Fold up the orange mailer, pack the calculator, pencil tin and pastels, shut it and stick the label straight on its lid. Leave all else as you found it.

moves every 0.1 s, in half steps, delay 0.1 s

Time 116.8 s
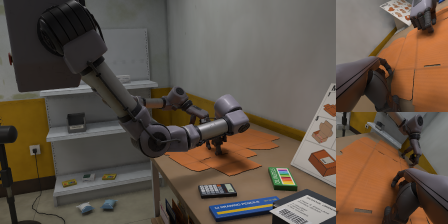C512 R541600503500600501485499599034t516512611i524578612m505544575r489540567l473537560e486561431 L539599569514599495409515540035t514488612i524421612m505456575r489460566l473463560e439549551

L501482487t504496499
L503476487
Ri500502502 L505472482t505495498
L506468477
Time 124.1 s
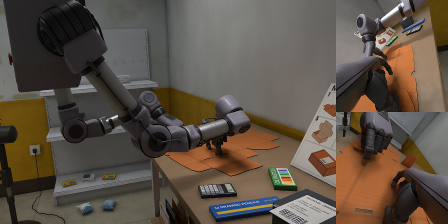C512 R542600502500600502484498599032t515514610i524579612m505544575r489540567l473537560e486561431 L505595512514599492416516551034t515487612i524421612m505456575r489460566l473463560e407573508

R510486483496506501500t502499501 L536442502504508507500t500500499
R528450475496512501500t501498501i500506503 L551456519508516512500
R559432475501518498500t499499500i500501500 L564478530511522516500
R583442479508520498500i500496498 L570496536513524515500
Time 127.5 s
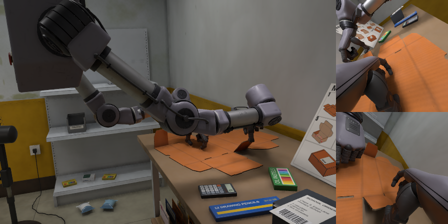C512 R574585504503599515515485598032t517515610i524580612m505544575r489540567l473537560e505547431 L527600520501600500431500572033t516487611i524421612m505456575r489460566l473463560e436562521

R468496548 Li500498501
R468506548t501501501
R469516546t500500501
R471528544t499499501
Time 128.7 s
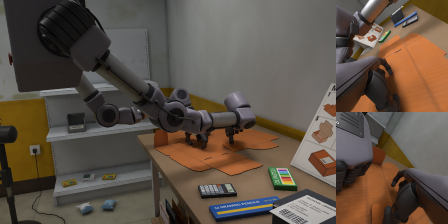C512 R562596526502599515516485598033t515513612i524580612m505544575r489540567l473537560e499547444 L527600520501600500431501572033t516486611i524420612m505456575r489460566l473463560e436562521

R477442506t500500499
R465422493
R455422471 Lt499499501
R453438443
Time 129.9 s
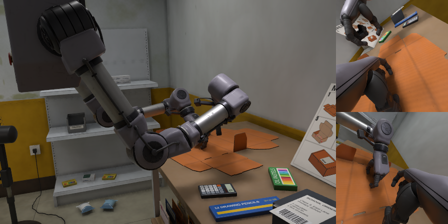C512 R542578489503599516516484597034t515513611i524580612m505544575r489540567l473537560e482565408 L527600520501600499431501572033t515487611i524421612m505456575r489460566l473463560e436562521

R452538410
R455550421
R459562435
R470566459
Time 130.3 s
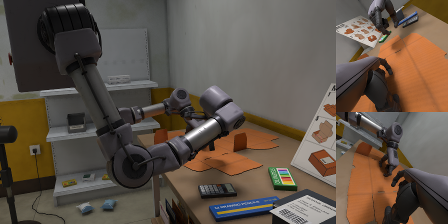C512 R533587471503599516516484597034t515513611i524580612m505544575r489540567l473537560e472566388 L527600520501600499431501572033t515487611i524421612m505456575r489460566l473463560e436562521

R483562484 Lt500499501
R491552498
R492538502
R491520505
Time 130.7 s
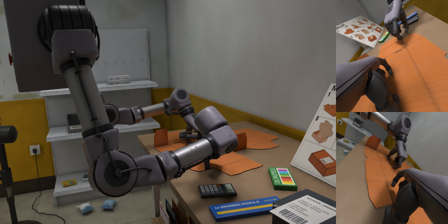C512 R530598468502599516516484598034t515513611i524580612m505544575r489540567l473537560e467567387 L527600520501600499431501572033t515487610i524420612m505456575r489460566l473463560e436562521

R490508509
R489502511
R489502513t501500501
Lt500498501
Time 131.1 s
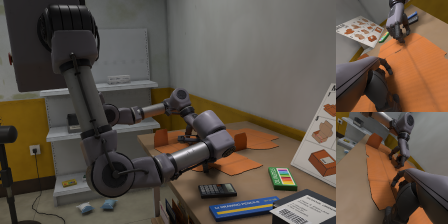C512 R529600470502599515515485598035t513512611i524580612m505544575r489540567l473537560e466568390 L527600520501600499431501572033t515487610i524421612m505456575r489460566l473463560e436562521

hold
Rt504503500
Rt504504500
R493504506
R491498507t505504499 Li500498502
R491490507t505505499
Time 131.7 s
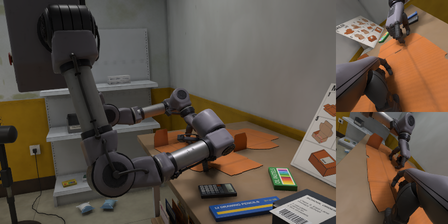C512 R529599470502599514515485598036t513511612i524580612m505544575r489540567l473537560e466568390 L527600519501600499431501572033t515487610i524421612m505456575r489460566l473463560e436562521

R491482507502500501500
R492474508t504506498
R491468511500498500500 Li500497503
R488466516500498500500 Lt500499502
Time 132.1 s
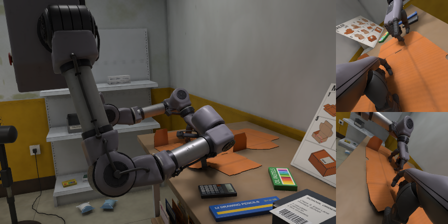C512 R528596471502599515515485598035t515512612i524580612m505544575r489540567l473537560e467568390 L527600520501600499431501572032t515486610i524422612m505456575r489460566l473463560e436562521

R484464523502498501500 Li500496503
R481464528502496501500t503505498
R476468534 Lt501498502
R474474541501498502500 Li500495503
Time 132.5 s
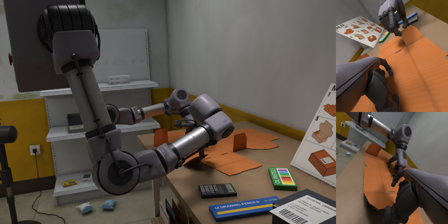C512 R525587475502599515511485598033t517514610i524580612m505544575r489540567l473537560e469569395 L527600520501600499431501572032t515487610i524422612m505456575r489460566l473463560e436562521

R470482548501496502500t502503500 Li500494503
R468492550t501502501
R468506550502496499500t500501502
R470516548500494500500t499500502
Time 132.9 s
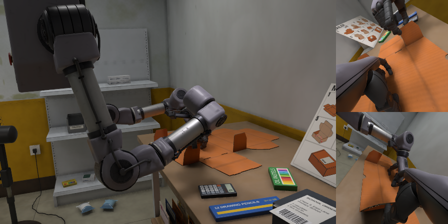C512 R520584485501599515509485598030t518517610i524580612m505544575r489540567l473537560e464571407 L527600520501600499431501573031t515485610i524421612m505456575r489460566l473463560e436562521

R471526544500494500500t499499501
R472532541500494500500t499499501
R474538534t499498501 Lt501500501
R479538529500496500500 Lt501501501i500495503
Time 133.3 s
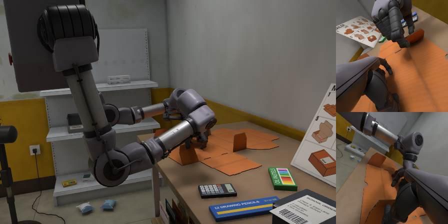C512 R514589495501599515505485599031t516515611i524580612m505544575r489540567l473537560e457573418 L527600520501600499431501573031t515485610i524421612m505456575r489460566l473463560e436562521

R483534519500496500500t499498500
R489528511 Li500495504
R493520506500498500500
R495506504t500501498i500498498 Lt501501502
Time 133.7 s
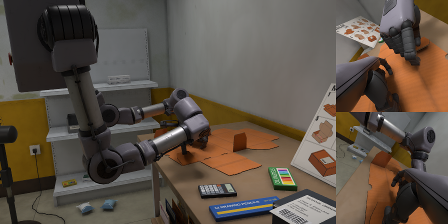C512 R512596499500599515503485599034t515513612i524580612m505544575r489540567l473537560e454573421 L527600520501600499431502573032t515486610i524421612m505456575r489460566l473463560e435562521

R493462506500498500500t500505497i499495497 Li500494504
R495422504499494498500i499495498
R499420475491490490500t500504498i500496499 Lt502501501i501493503
R504438439484486480500t500504499i499495500
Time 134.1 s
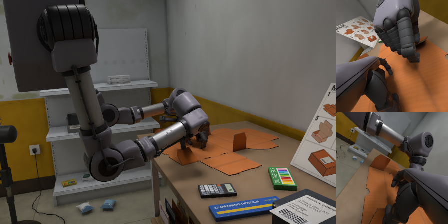C512 R511588500501599515500485599028t515517609i524575610m505544575r489540567l473537560e455572423 L527600520501600499431502573032t515485610i524421612m505456575r489460566l473463560e435562521

R506458417480486472500i500499500r500500499 Lt502502501
R509472414482486472500t501508499i500494498m500500498r500500498l500500498
R511492422491488467500t500502500i500498500m500500499r500500499l500500499
R513510434499492467500t500501500i500497500
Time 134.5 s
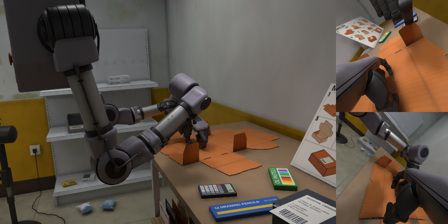C512 R513578486518598504489498599020t516522608i523571609m505544574r489540566l473537559e461572415 L527600520502600499431502573032t516485610i524421612m505456575r489460566l473463560e435562521

R507534457500496479500t500506499i499493498m500500498r500500498l500500499 Lt501502501
R504548476500498492500t500500501i500501501m500500501r500500501l500500501 Li501493503
R499548490t500498501i500503501 Lt502502501i501492503
R496534495
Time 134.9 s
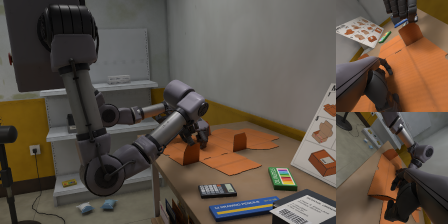C512 R517584476533594505485500599015t516526608i523567609m505544573r489540565l473537559e457572399 L527600520502600499431502573032t516486610i524421612m505456575r489460566l473463560e435562521

R498518499
Lt501503501
Lt501503502
hold
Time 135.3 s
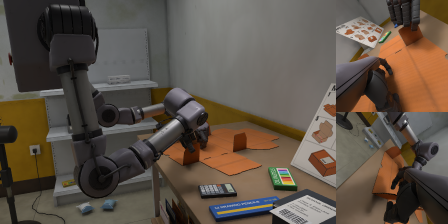C512 R517587476534594505485500599019t516523609i523570610m505544574r489540566l473537559e456572399 L527600520501600499431502573032t516486610i524421612m505456575r489460566l473463560e435562521

hold
Li501492503
R495502497
R495502495
Li501491503
hold
Lt500504501
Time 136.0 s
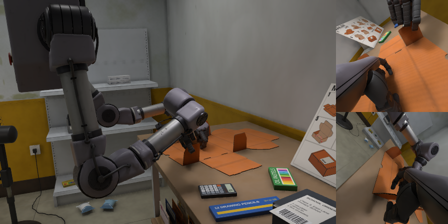C512 R516587476534594505485500599019t516523609i523570610m505544574r489540566l473537559e455572399 L527600520501600499431502573032t516486610i524421612m505456575r489460566l473463560e435562521

Li501491504
Rt500504500i500497500
Rt500505500i500495500
hold
Ri500495500 Lt500504501
Ri500495500 Li501490504
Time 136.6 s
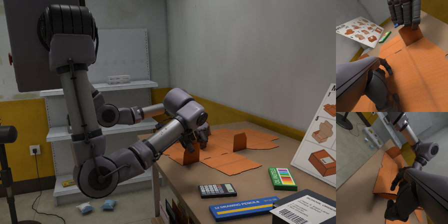C512 R516587476534594505485500599011t516528609i522564610m505544574r489540566l473537559e455572399 L527600520502600499431502573032t516486610i524421612m505456575r489460566l473463560e435562521

Rt500501500i500495500
Rt500503500i500495500 Lt500504501
Rt500504500i500495500
Rt500504500i500495500 Lt499504501i501489504
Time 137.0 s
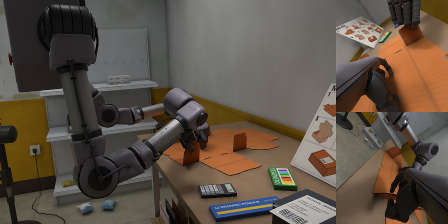C512 R516587476534594505485500599005t516530609i522558610m505544574r489540566l473537559e455572399 L527600520502600499431502572033t516487610i524421612m505456575r489460566l473463560e435562521

Rt500504500i500495500 Lt499504501
Rt500504500i500495500 Lt499505501
Rt500504500i500495500
Rt500504500
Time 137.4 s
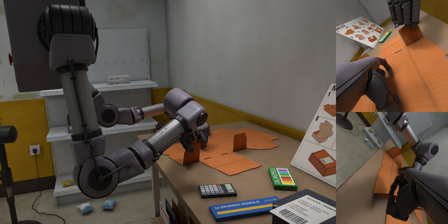C512 R516587476534594505485500599000t516535609i521552610m505544574r489540566l473537559e455572399 L527600520502600499431502572035t516488610i524421612m505456575r489460566l473463560e435562521

Rt500501499i500498499
Rt501506496i500495496m500500498r500500498l500500498
Rt501510494i499491493m500500497r500500497 Lt499505501i501488504
R500498500t501512494i499489492m500500497r500500497l500500497
R505492503t502512494i499488492m500500497r500500497 Lt499505500
R512488505m500500497r500500497l500500498
